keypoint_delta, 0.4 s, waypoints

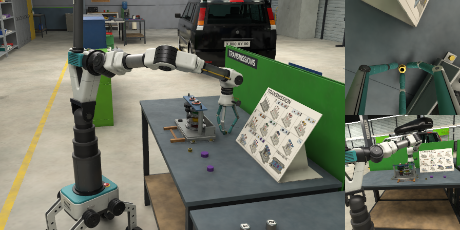R 272 652 1679, 0 100 0, -99 0 -12, 27, tips 0 -20 200, 17 10 200, -17 10 200. Base. Camera 665, 0 32 95, 100 0 0

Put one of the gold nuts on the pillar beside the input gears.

R500500500490500498511499501t500503499i497498499m504498499
